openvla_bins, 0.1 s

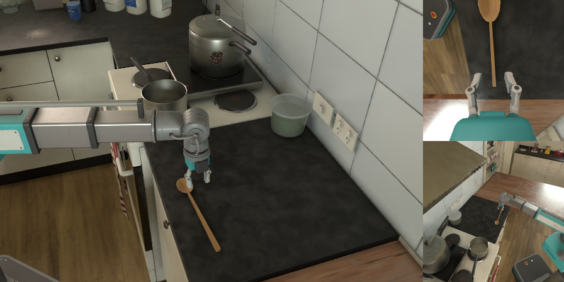R -37 111 1171, 1 77 64, 92 -26 30, 39. Camera 952, 1 -78 -63

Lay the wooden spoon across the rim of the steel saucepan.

128 134 133 128 128 128 142
